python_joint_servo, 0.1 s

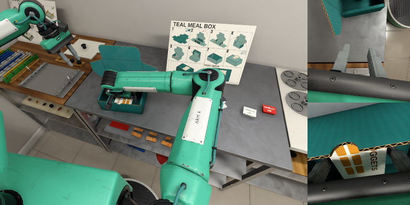R joints 89 16 -100 103 -111 81 -89, 567 22 883, 31 -1 -95, 1 100 -1, 104. L joints 103 49 -85 98 -70 92 -60, 590 226 1096, -1 -26 -97, -94 34 -8, 34. Torso joints 592. Base. Camera 103 -235 1521, 58 13 -80, 17 -99 -3
right.servo_j([1.560, 0.278, -1.738, 1.794, -1.944, 1.406, -1.562])
right.gripper.move(0.104)
left.servo_j([1.790, 0.860, -1.488, 1.702, -1.221, 1.601, -1.043])
left.gripper.move(0.034)
torso.move(0.592)
base.move(0.000, 0.000, 0.000)

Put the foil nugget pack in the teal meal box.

right.servo_j([1.560, 0.277, -1.738, 1.793, -1.943, 1.406, -1.563])
right.gripper.move(0.108)
